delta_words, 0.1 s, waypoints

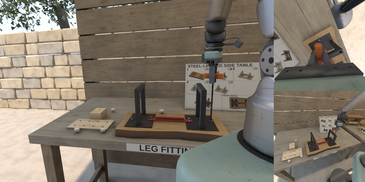R 317 130 719, 0 100 0, -58 0 -81, 19. Camera 355, -1 22 98, 100 4 0

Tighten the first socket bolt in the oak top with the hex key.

R right 0 cw 27 close 9
